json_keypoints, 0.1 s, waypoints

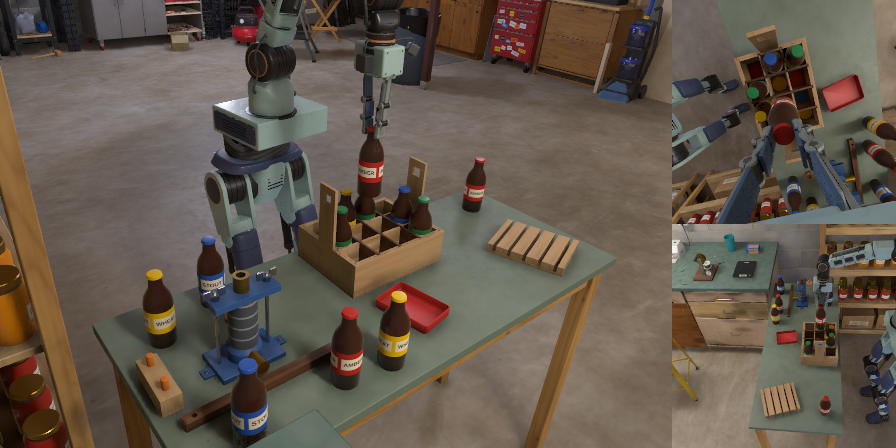R 490 -81 361, 1 1 -100, 99 -13 0, 28. Base. Camera 1259 -1004 779, -60 63 -49, 71 70 5
{"arm": {"points": [488.9, -81.8, 480.6, 465.9, -78.0, 360.5, 513.4, -84.0, 360.7]}, "base": [0.0, 0.0, 0.000]}

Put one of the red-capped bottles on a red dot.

{"arm": {"points": [486.6, -89.2, 433.1, 478.0, -88.2, 313.0, 497.8, -90.8, 313.2]}, "base": [-0.3, -0.4, 0.000]}
